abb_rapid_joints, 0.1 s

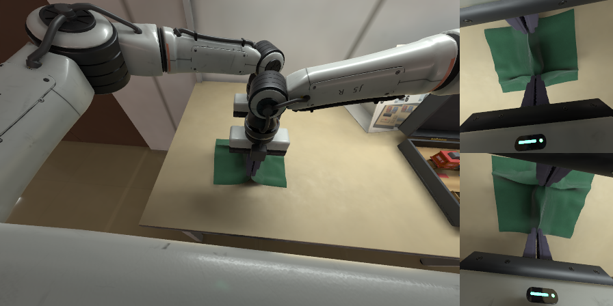R joints 105 18 -109 109 -80 72 -94, 375 -35 855, -1 0 -100, 2 -100 0, 4. L joints 99 1 -107 69 105 -78 -114, 498 -33 857, 0 0 -100, -1 100 0, 2. Torso joints 309. Base. Head 6 54. Camera 142 7 1268, 58 6 -81, 10 -100 0
T_ROB_R: MoveAbsJ [104.8,17.9,-109.3,108.8,-80.4,72.2,-94.3], vmax, fine, tool0;
T_ROB_R: g_MoveTo 3.9;
T_ROB_L: MoveAbsJ [98.9,0.7,-107.1,69.0,104.5,-77.7,-113.8], vmax, fine, tool0;
T_ROB_L: g_MoveTo 2.4;
Set_torso [308.8];
Set_base [0.0,0.0,0.0];
Set_head [5.7,54.4];

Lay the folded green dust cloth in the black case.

T_ROB_R: g_MoveTo 2.5;
T_ROB_L: MoveAbsJ [98.8,0.2,-106.7,67.0,104.6,-78.4,-115.2], vmax, fine, tool0;
T_ROB_L: g_MoveTo 42.4;
